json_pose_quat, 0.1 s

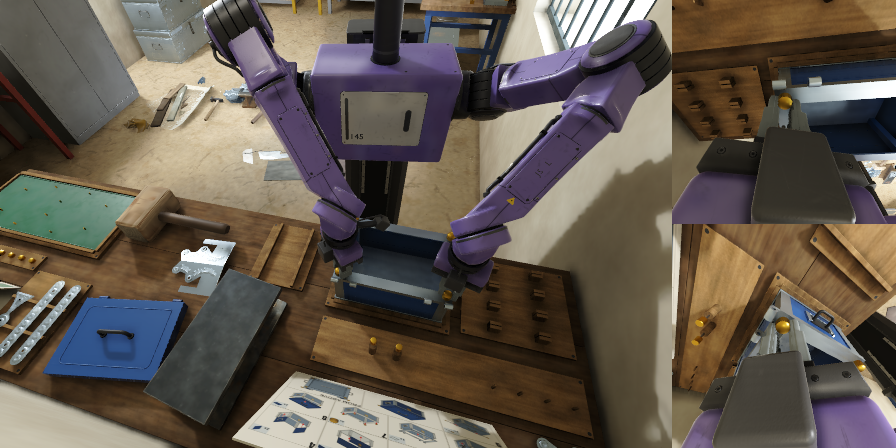R 448 -74 136, -1 0 -100, -83 -55 0, 18. L 486 159 137, 0 0 -100, -43 -90 0, 18. Base. Camera 815 -25 765, -62 -10 -78, -10 99 -4
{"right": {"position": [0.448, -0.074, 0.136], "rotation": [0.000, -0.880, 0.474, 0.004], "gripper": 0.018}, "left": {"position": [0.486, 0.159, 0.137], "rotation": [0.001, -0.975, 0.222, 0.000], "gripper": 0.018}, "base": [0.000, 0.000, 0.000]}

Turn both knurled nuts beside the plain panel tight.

{"right": {"position": [0.449, -0.072, 0.136], "rotation": [-0.002, -0.824, 0.567, -0.002], "gripper": 0.028}, "left": {"position": [0.486, 0.162, 0.137], "rotation": [0.001, -0.945, 0.327, 0.000], "gripper": 0.033}}
